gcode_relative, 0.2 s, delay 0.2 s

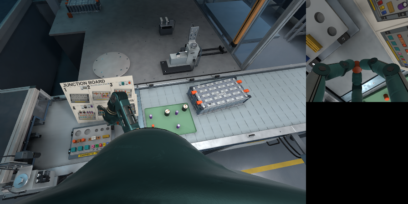R 400 193 95, 0 -1 -100, 45 -89 1, 12, tips 0 -14 152, 12 7 152, -13 8 152. Base. Camera 96 -5 855, 50 -4 -87, -8 -100 0

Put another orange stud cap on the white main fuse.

G91 G1 X-19.5 Y34.7 Z-0.3 A0.1 B-0.4 C10.3 S0.3
